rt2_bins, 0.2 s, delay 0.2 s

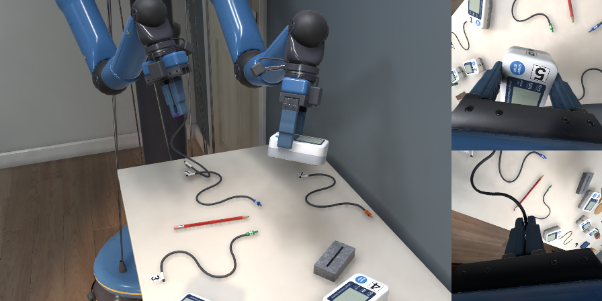R 523 125 241, 35 25 -90, 34 86 37, 7. L 668 356 229, 38 -19 -90, -85 32 -42, 74. Base. Camera 1585 230 713, -88 0 -48, 1 100 -3

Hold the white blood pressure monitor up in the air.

0 128 128 128 128 128 128 255 128 128 129 128 128 128 80 128 128 128
